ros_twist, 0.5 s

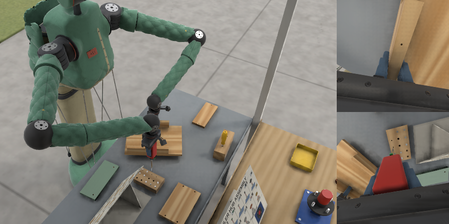R 679 -274 255, 0 0 -100, -1 -100 0, 42. L 511 30 71, -1 3 -100, 48 -88 -3, 18. Base. Camera 1259 -1173 1612, -34 62 -71, 87 49 2

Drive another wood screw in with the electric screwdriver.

right_twist: {linear: {x: -0.001, y: 0.000, z: 0.001}, angular: {x: 0.00, y: 0.00, z: 0.00}}
right_gripper: {position: 0.032}
left_twist: {linear: {x: 0.000, y: 0.001, z: 0.212}, angular: {x: 0.00, y: 0.00, z: 0.00}}
left_gripper: {position: 0.000}
cmd_vel: {linear: {x: 0.000, y: 0.000}, angular: {z: 0.000}}
